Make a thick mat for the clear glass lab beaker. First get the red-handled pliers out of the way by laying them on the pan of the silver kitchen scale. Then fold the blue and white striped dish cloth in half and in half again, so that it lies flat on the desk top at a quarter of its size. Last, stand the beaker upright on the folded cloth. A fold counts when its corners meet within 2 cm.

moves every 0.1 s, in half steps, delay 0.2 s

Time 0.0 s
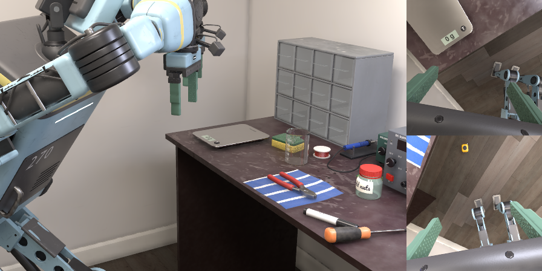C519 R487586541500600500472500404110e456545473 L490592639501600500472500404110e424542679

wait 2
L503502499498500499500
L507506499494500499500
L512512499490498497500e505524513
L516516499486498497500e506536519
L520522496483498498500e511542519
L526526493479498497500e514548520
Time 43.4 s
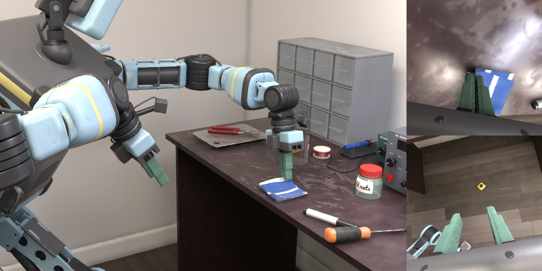C519 R475614503543587526551500414041e426568416 L555644574510597479544477413002e495586640

L499502502472496484500
L499500502469496485500
L501500503469496485500
L502500501470496483500
L499500502470494483500
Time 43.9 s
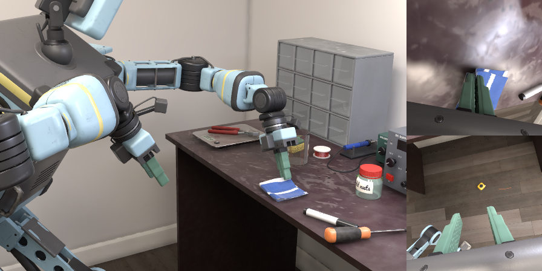C519 R475614503543587526551500414041e426568416 L555644575524588458542452423002e488590652

L499498502470494483500
L498500504472496484500
L499500502477498489500
L501500503482498491500
hold
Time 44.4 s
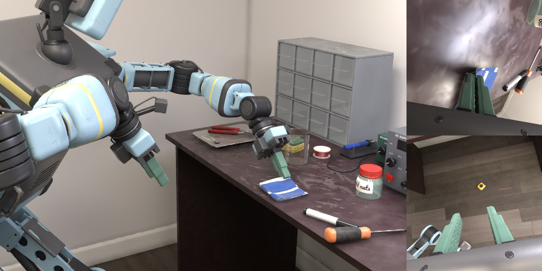C519 R475614503543587526551500414041e426568416 L555644575537570439536429440002e480595662

hold
hold
hold
L500500500500500500512
hold
hold
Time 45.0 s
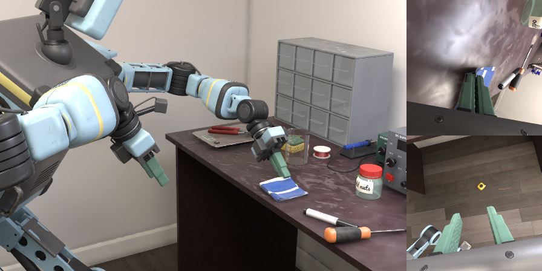C519 R475614503543587526551500414041e426568416 L555644576539567437535426443005e479596663

hold
L496492507
L490480515
L488468521505500503500
L490464515515500510500e504470502
L496458513524500514500
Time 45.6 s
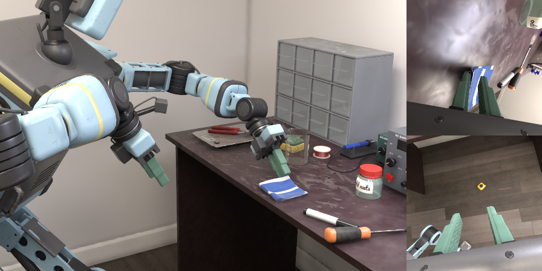C519 R475614503543587526551500414041e426568416 L554642578539568437535426442014e477594665

L499452515528502516500
L506444523529508514500
L513436533525518508500
L518436540522526504505
L521446548522530504500
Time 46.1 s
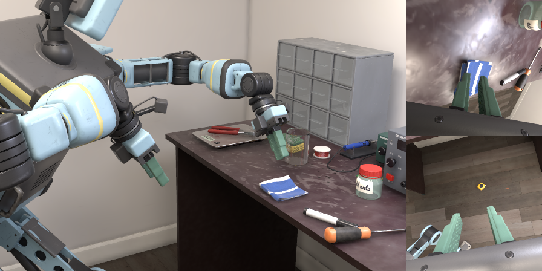C519 R475614503543587526551500414041e426568416 L553628583528584453540445426014e482585661

L524460547523530503528
L521478544523528503500
L519490543523528503534
L521496544523528503500e516480472
L523498545521528502534
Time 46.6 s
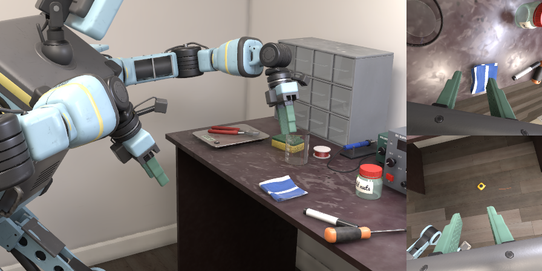C519 R475614503543587526551500414041e426568416 L559617595514593465519463409050e487580653

L523500545521528503500
L521504544522528504523
L522502546523528503500
L524502547523528503500
L524502547521528502500
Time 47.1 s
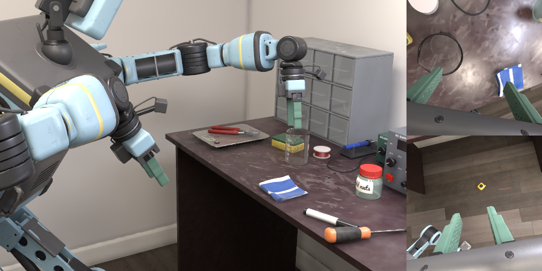C519 R475614503543587526551500414041e426568416 L564617607504598482495483402104e492576645

L520502541520524501500
L515502532515518501500
L511500519511512501500
hold
hold
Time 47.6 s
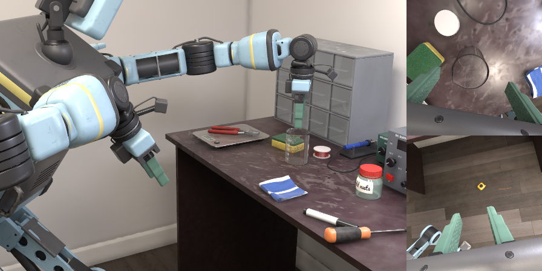C519 R475614503543587526551500414041e426568416 L569618618500600499474499403104e496574637

hold
L496526503
L493552501
L493574501e495528520
L498576499500500500490
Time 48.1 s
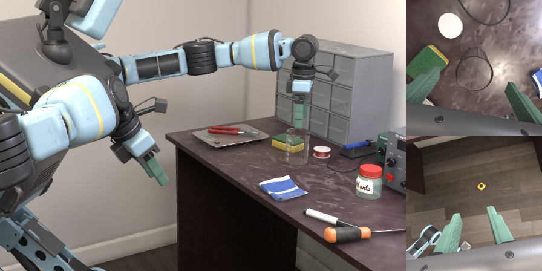C519 R475614503543587526551500414041e426568416 L569621618500600500473500404104e495577639

L497566501
L498546499
L500524500
hold
hold
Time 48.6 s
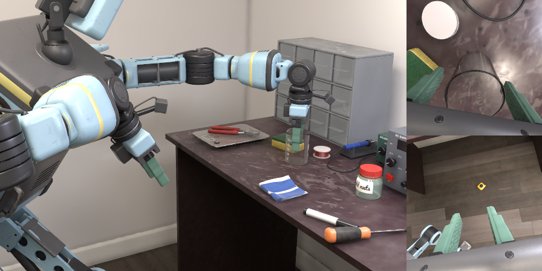C519 R475614503543587526551500414041e426568416 L568637618500600500473500404094e495583640

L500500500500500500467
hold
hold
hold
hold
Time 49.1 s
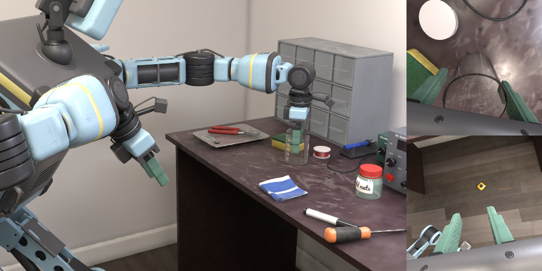C519 R475614503543587526551500414041e426568416 L569638618500600500473500404069e495583640

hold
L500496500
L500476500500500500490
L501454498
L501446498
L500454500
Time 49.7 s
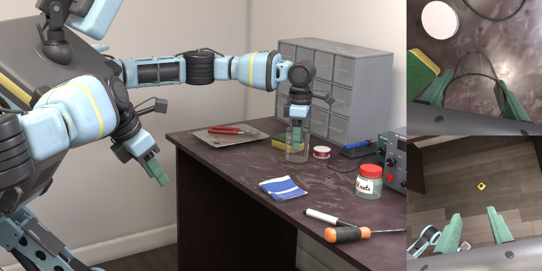C519 R475614503543587526551500414041e426568416 L569633618500600500473500404069e495581640

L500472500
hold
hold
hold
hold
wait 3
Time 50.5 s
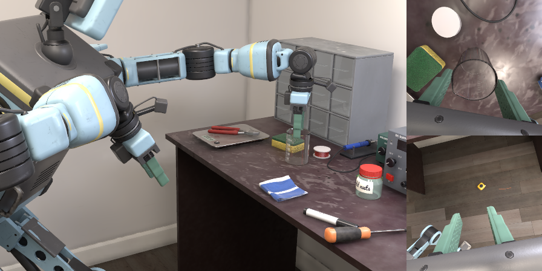C519 R475614503543587526551500414041e426568416 L569626618500600500473500404069e495578639

L500500500500500500520
hold
hold
hold
hold
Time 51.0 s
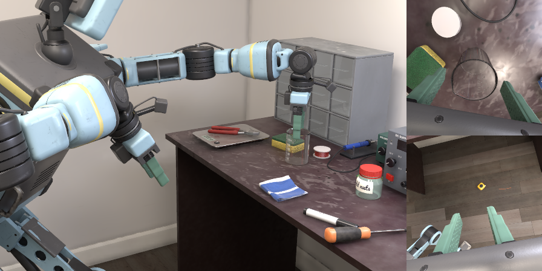C519 R475614503543587526551500414041e426568416 L569626618500600500473500404088e495578639

L500516500
L500540500
L502552501500500500497e496516505
L502550501
L500532500
L500514500
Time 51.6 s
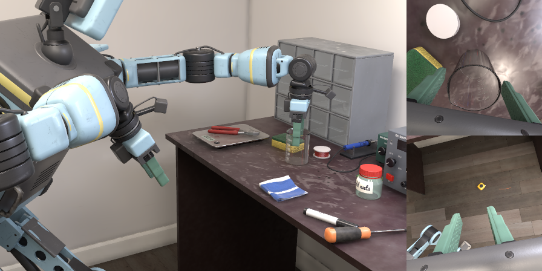C519 R475614503543587526551500414041e426568416 L569635618500600500473500404085e495582640

hold
L500500500500500500475
hold
hold
hold
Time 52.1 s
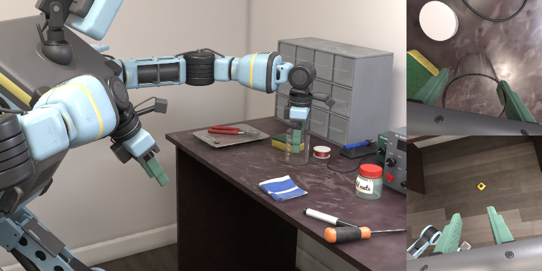C519 R475614503543587526551500414041e426568416 L569637618500600500473500404068e495583640

hold
hold
L500500500500500500490
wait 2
L500486500
L500462500
L500448500
L498446499
L501462498
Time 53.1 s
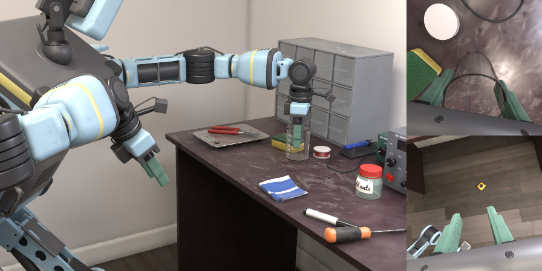C519 R475614503543587526551500414041e426568416 L569631618500600500473500404068e495580640

L500482500
L500496500
hold
hold
L495500487
L487500463
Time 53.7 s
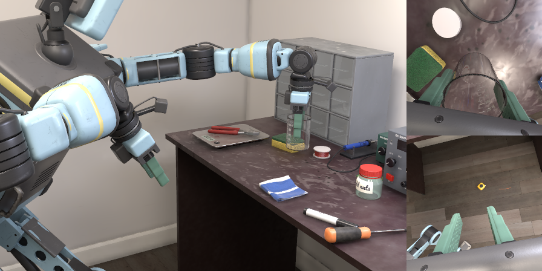C519 R475614503543587526551500414041e426568416 L569626618500600500473500404068e495578639

L479500434
L472500413e503498490
L468500402e507492481
L468498402e511494472
L469500400e512498466
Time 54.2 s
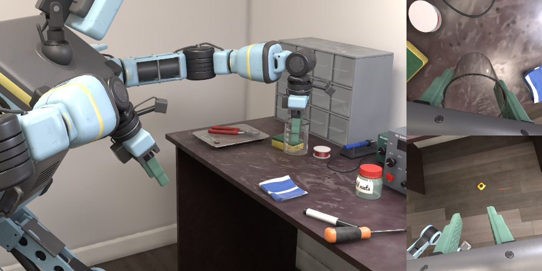C519 R475614503543587526551500414041e426568416 L564626603500600501473501404068e496578637

L469500400e512500461
L469500400e512498457
L466500401e511498454
L471514414
L479530434
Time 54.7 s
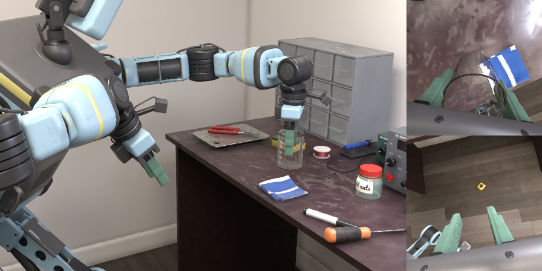C519 R475614503543587526551500414041e426568416 L555626576500600501473501404068e499577626

L487540458
L494534479
L498528495
L498524499
L499516502
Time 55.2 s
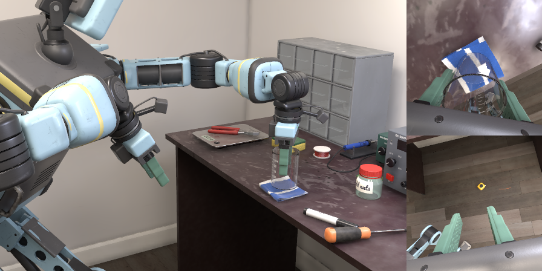C519 R475614503543587526551500414041e426568416 L552634563500600500473500404068e500581621

hold
hold
L502504501499500502532
hold
L500504500500500500500
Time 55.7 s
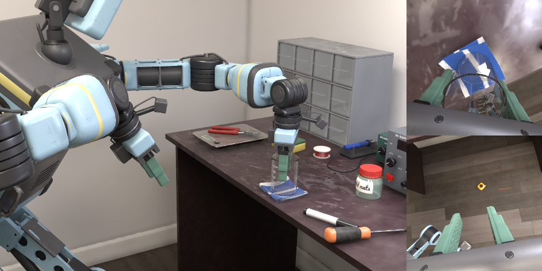C519 R475614503543587526551500414041e426568416 L551637563500600500473500404068e500583621

hold
hold
hold
hold
hold
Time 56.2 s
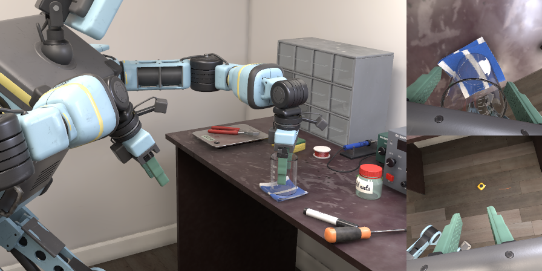C519 R475614503543587526551500414041e426568416 L551637563500600500473500404100e500583621

L500498500
L500484500
L500464500
L500438500e498464499
L500418500
L487412505
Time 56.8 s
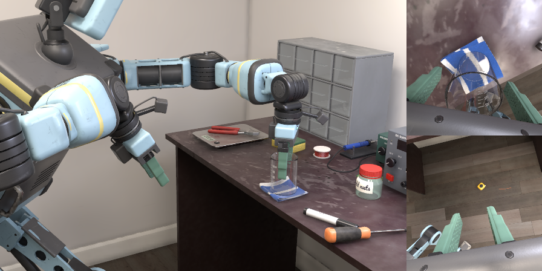C519 R475614503543587526551500414041e426568416 L551630563500600500473500404100e500579621

L466422510
L444438519
L427458526e483480561
L430474526e483488554
L444484519e487494540
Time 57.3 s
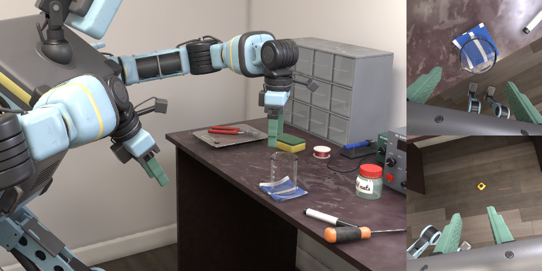C519 R475614503543587526551500414041e426568416 L541611567501600500473500404100e498571629

L466492510e490498524
L485496504e496494509
Le501498498
hold
hold
